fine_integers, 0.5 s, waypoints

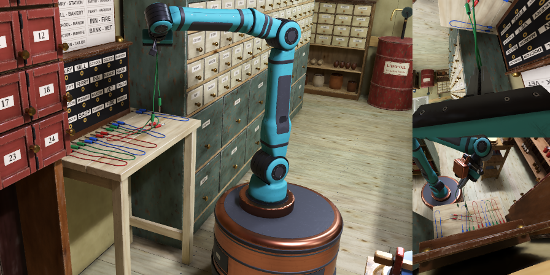R 492 278 362, 39 -66 -64, 86 51 0, 3. Camera -354 1794 678, 35 -86 -36, -92 -39 4
49160,27792,36218,11492,20268,-5325,292

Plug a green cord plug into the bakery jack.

49115,27787,39179,11479,20237,-5344,0
